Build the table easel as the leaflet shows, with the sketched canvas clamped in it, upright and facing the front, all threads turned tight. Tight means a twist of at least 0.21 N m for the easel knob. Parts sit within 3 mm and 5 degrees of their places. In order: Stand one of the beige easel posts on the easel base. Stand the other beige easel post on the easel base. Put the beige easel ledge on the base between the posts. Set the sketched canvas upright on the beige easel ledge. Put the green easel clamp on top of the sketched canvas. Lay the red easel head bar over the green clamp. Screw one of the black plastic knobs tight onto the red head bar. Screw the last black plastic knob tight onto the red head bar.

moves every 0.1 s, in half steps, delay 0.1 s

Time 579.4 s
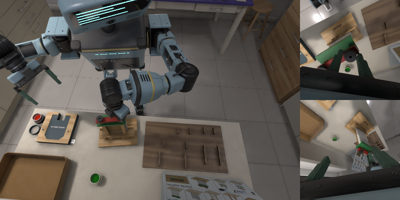C560 R398649346547583470552501585110e316650391 L466679331499600499583500444038e538639359

L500500498500382502500
L500500498500382500500e500484504
L500500500500382500500
L498498500500384502500
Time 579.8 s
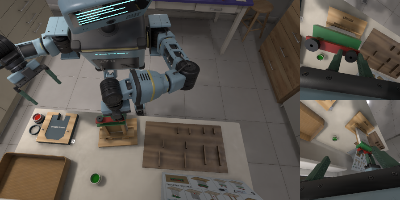C560 R398649346547583470553501585110e316650391 L467679331499600499596501529038e538637360

L500500500500384502500
L502500500498382502500e504482506
L500500500498382502500
L500500500500382502500
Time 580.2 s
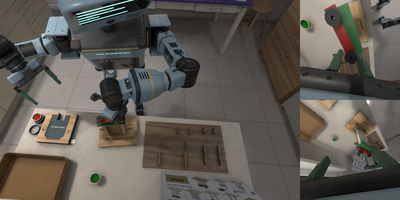C560 R398649346547583470553501585110e316650391 L467679331499600498540502592038e538633361

L500500500500384502500
L500500500500384500500e496476506
L500498500500384500500
L500498500498382502500
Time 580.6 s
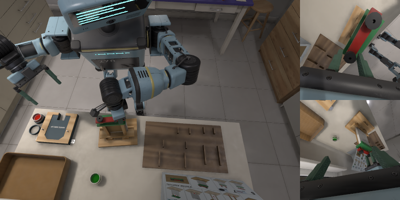C560 R398649346547583470553501585110e316650391 L467679331500600498445501583038e538628362

L500500500498384502500
L500500500500384502500
L500500500500384502500
L500500500500382500500e494476508
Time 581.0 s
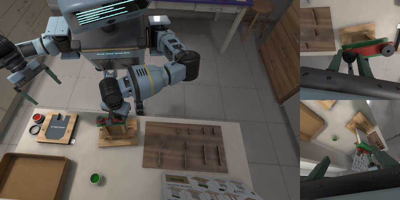C560 R398649346547583470552501585110e316650391 L467679331500600498402500522038e538626363

L500500500500382500500
L500500500500384502500
L500498500500382502500
L500498500500384502500e492472510
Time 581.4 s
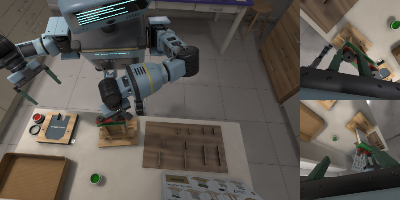C560 R398649346547583470553501585110e316650391 L466679331500600499421500439038e536621364

L500500500500382500500
L500500500500390500500
L500500500500432500500
L500500500500474500500
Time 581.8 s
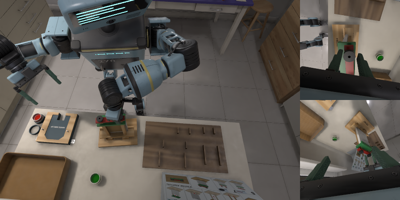C560 R398649346547583470552501585110e316650391 L467679331500600500500500400038e535615367

L500500500
hold
L500500500500510500482
L500498502500550500500
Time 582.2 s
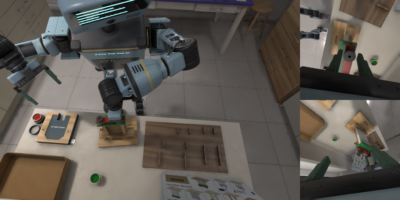C560 R398649346547583470553501585110e316650391 L467679331500600500505500400038e535615367

L502498502500592500500
L502500502502612500500
L500500502502618500500
L500500502502618500500e506522492
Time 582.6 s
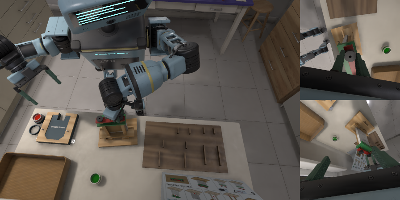C560 R398649346547583470553501585110e316650391 L467679331500600500451500413027e536619365

L500500502502618500500
L500500500502618500500
L500500500502618500500
L500500500502618500500e502518494
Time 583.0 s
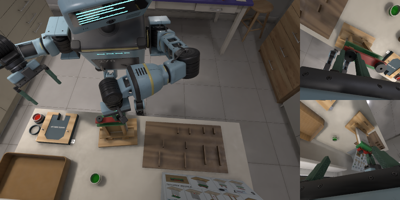C560 R398649346547583470553501585110e316650391 L467679331500600500401500483027e537624363

L500502500502618500500
L500502500502618500500
L500502500502618498500
L500500500502618498500
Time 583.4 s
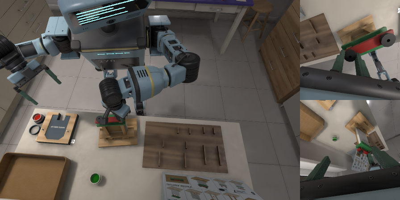C560 R398649346547583470553501585110e316650391 L467679331500600500424500565027e538629362

L500500500502618500500e500514496
L500500500502616500500
L500502502502618498500
L500502502502620498500
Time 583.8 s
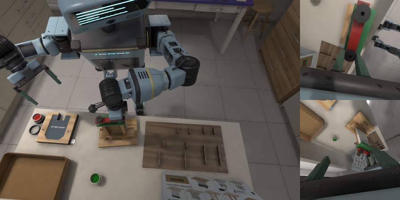C560 R398649346547583470553501585110e316650391 L467679331500600500501500600027e538632361

L500502500502618500500e500508498
L500500500502618500500
L500500500502618498500
L500500502502616498500
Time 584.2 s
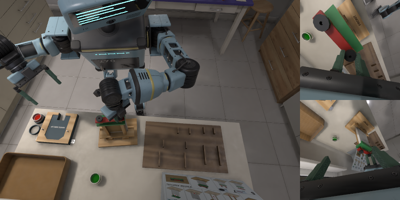C560 R398649346547583470553501585110e316650391 L467679331500600499578501562027e538635360

L500502502502616498500
L500502500502618500500
L500502500502618500500
L500502500502618498500e496504498
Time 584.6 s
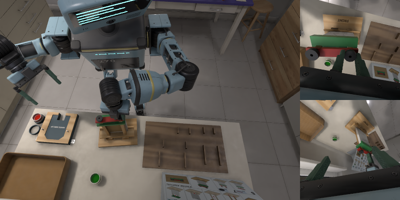C560 R398649346547583470552501585110e316650391 L467679331500600499595500469027e537640359

L500502500502610498500
L502502500502570500500
L502502502500526500500
hold
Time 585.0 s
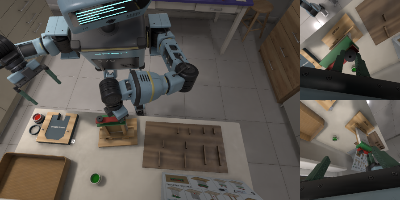C560 R398649346547583470552501585110e316650391 L467679331500600499560500420027e537640359

L500500500
L500502498502492500511
L500502498500450500500
L500502498500406500500
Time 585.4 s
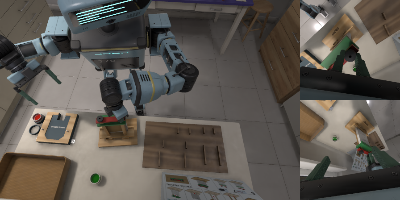C560 R398649346547583470553501585110e316650391 L467679331499600499559500420028e537640359

L500498498500388500500
L500500500500382502500
L500500500500382502500e506486504
L500500500500382502500
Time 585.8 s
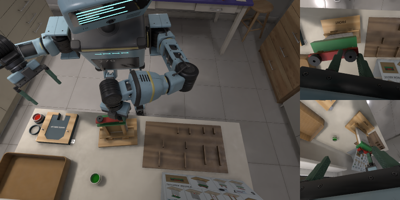C560 R398649346547583470553501585110e316650391 L467679331499600499599501484038e538639359

L500498500498382500500
L500500500498382500500
L498500500500384502500
L500500500500382502500e502486504
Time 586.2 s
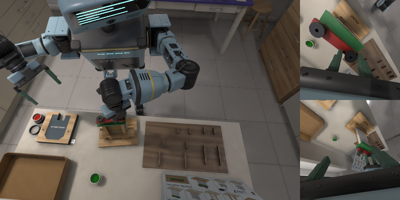C560 R398649346547583470553501585110e316650391 L467679331499600499567502574038e538636360

L500500500498384502500
L500500500498382502500
L500500500500382502500e500478506
L500498500500382502500
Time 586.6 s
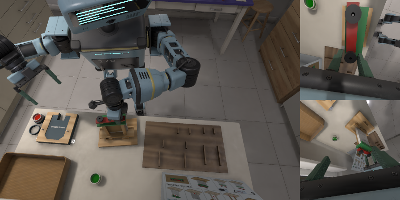C560 R398649346547583470552501585110e316650391 L467679331499600498497502600038e538633361

L500498500500380502500
L500500500500384502500
L500500498498384500500
L500500500500384500500
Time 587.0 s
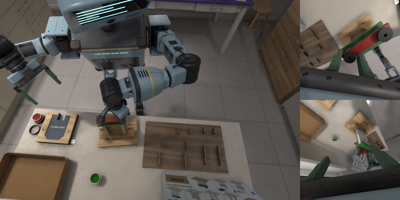C560 R398649346547583470552501585110e316650391 L467679331499600498415500553038e538628362

L500500500500382502500e496476508
L500500500500382502500
L500500500500382502500
L500498500498382502500
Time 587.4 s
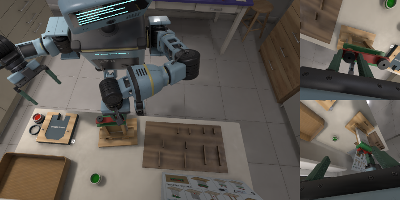C560 R398649346547583470553501585110e316650391 L467679331500600498402500479038e537625363

L500500500500384500500
L500500500500382500500
L500500500500382502500e492472510
L500500500500392502500
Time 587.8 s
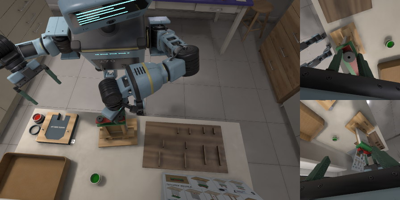C560 R398649346547583470553501585110e316650391 L467679331501600499464499407038e536619365

L500498502500432500500
L500500502500474500500
L500500500
hold
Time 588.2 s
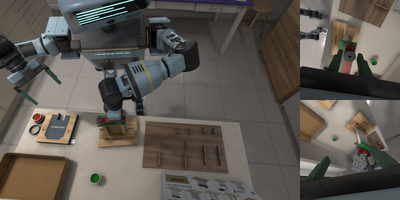C560 R398649346547583470552501585110e316650391 L467679331500600499505499400038e535617366

L500500500500510500482
L500500500500550500500
L502500502502592500500
L502500502502612498500
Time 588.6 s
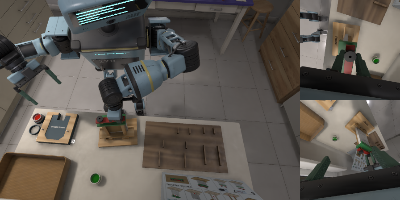C560 R398649346547583470553501585110e316650391 L467679331500600499480499402028e536619365

L500500500500616498500
L500500500502620500492
L500500500502618500500e504518494
L500500500500618498500
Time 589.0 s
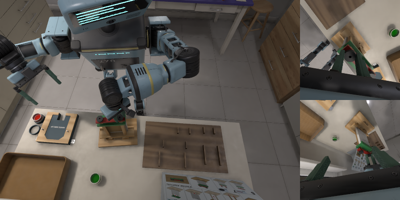C560 R398649346547583470553501585110e316650391 L467679331500600499412500452028e537624363

L500500500500620498500
L500500500502618498500
L500502500502618498500
L500502500500620498500
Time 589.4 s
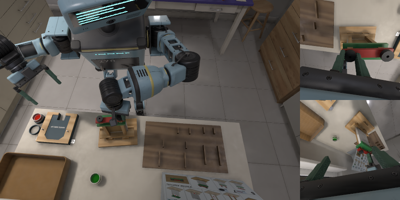C560 R398649346547583470553501585110e316650391 L467679331500600499407500537027e538629362

L500502500500620498500e500512496
L500502500502618498500
L500502500502616498500
L500502500500618498500
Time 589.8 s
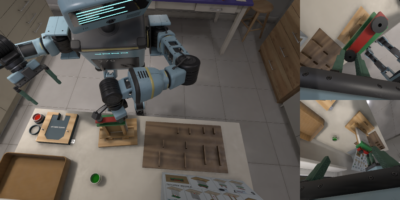C560 R398649346547583470552501585110e316650391 L467679331500600499460501592027e538631361

L500502500500618498500
L500502500500620498500
L500502498500620498500e500510498
L500502498502618498500
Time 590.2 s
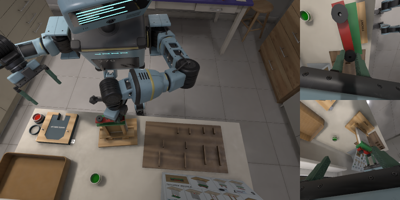C560 R398649346547583470553501585110e316650391 L467679331500600499545501589027e538636360

L500502500500616498500
L500502500500616498500
L502502500500618498500
L500502500500620498500e498506498
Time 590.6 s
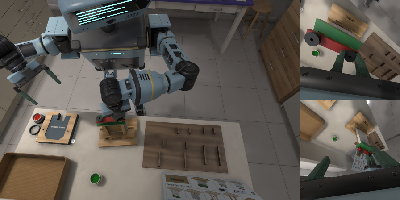C560 R398649346547583470553501585110e316650391 L467679331500600499599500511027e538639359

L500502500500618498500
L500502498500618498500
L502502498500610498500
L502502500500568498500
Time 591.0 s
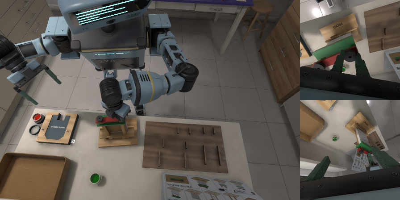C560 R398649346547583470553501585110e316650391 L467679331500600499579500438027e537640359

hold
L500502500500504498500
hold
hold
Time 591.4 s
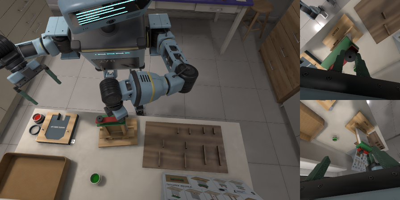C560 R398649346547583470553501585110e316650391 L467679331500600499557500418027e537641359

L502502498498450500511
L502502498498402500500e504482504
L502502498500384500500e504460508
Re500500500 L500500500500382500500
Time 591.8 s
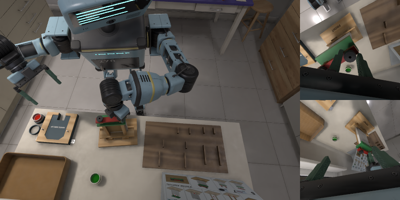C560 R398649346547583470552500585110e316650391 L467680331500600499587500451038e538637360

L500500500498382500500e500474506
L500502500498382500500
L500500500498382500500
L498500500500382502500
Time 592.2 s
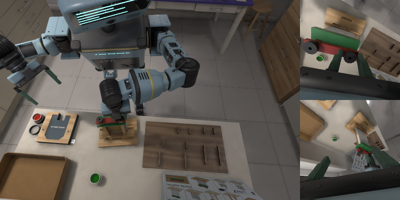C560 R398649346547583470553501585110e316650390 L467680331500600499597500526038e538634360

L500500500500382502500
L500498500500380500500e500480506
L500498500498380500500
L498500500498382500500
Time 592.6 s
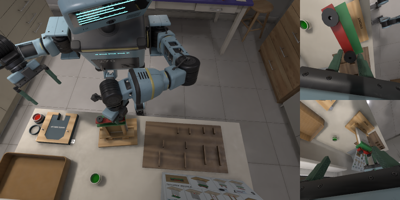C560 R398649346547583470552501585110e316650390 L467680331500600500530500595038e538629362

L500500500500384502500e500482506
L500500500500382502500
L500500500498386500500
L500500500498390500500
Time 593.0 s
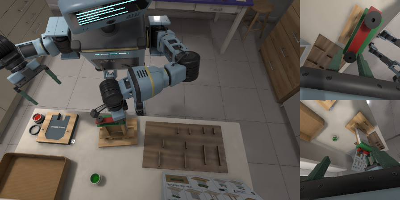C560 R398649346547583470553501585110e316650390 L467680331499600500456500590038e538627363

L500500500500390500500
L500500500500386502500
L500500500498384500500
L500498500500384500500
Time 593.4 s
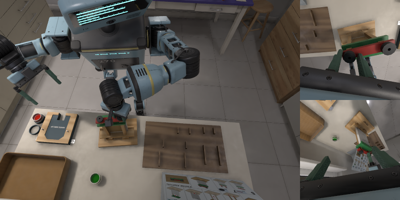C560 R398649346547583470553501585110e316650390 L467680331499600499404499527038e537623364

L500500500500384502500
L500500498498382502500
L500500500500382500500
L500498500500382500500e488468512
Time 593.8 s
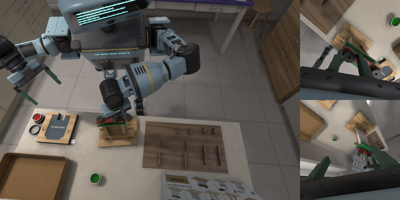C560 R398649346547583470552501585110e316650390 L467680331499600499424498435038e536617366

L500500500500382500500
L500500500500386500500
L500500500500422500500
L500498500498468500500
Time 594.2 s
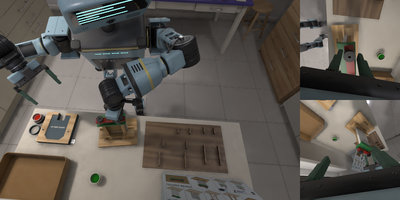C560 R398649346547583470552501585110e316650391 L467680331500600499490499400038e534613368

hold
L500500500500500500500
L500500500500504500474
L500500500502540500500
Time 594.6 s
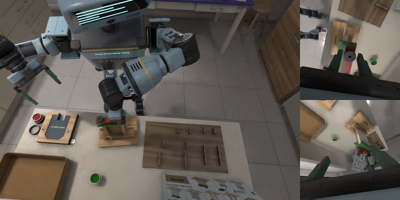C560 R398649346547583470553501585110e316650391 L467679331500600498505498400038e534611369

L502500502502586498500
L502500500502612498500
L502500500502616498500e510522492
L502500500502620498500
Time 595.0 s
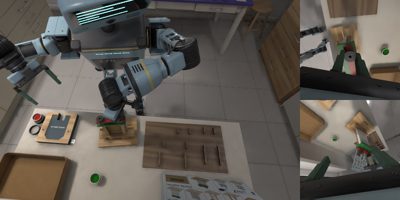C560 R398649346547583470553501585110e316650391 L467679331500600499444499417027e536617366

L502500502500616498500
L502500500500592496500
L502500500500562496500
L500500500500544496500
